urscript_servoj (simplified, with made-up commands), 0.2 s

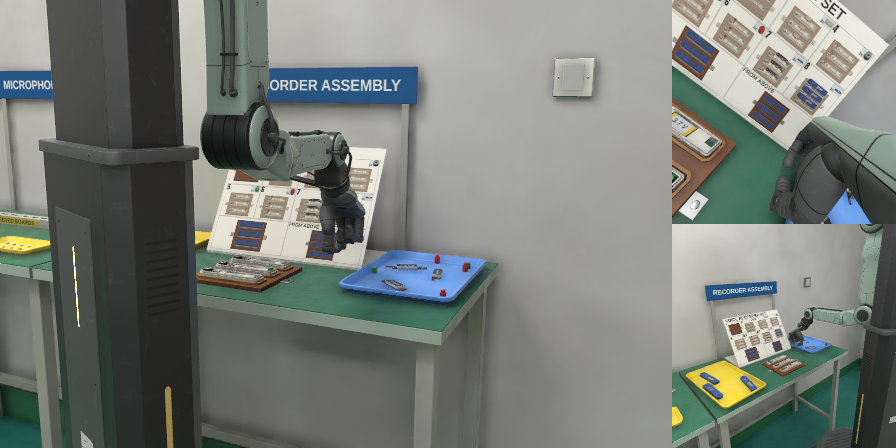R joints -28 -6 95 -1 -57 3, 456 221 54, -9 -3 -100, 90 43 -9, 5, tips 22 39 128, 24 73 131, 8 52 89, -13 48 79. Torso joints 831. Base. Camera -462 -854 399, 64 75 -19, 76 -65 1
servoj([-0.4926, -0.1084, 1.6623, -0.0193, -1.0016, 0.0564])
rq_move(245)
set_thumb([0.022, 0.039, 0.128])
set_index([0.024, 0.073, 0.131])
set_middle([0.008, 0.052, 0.089])
set_ring([-0.013, 0.048, 0.079])
set_torso([0.831])
set_base([0.000, 0.000, 0.0000])

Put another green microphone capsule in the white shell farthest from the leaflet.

servoj([-0.3694, -0.0065, 1.5736, 0.0426, -1.0794, -0.0858])
rq_move(244)
set_thumb([0.022, 0.039, 0.129])
set_middle([0.008, 0.053, 0.089])
set_ring([-0.013, 0.049, 0.080])
set_base([0.000, 0.000, 0.0003])
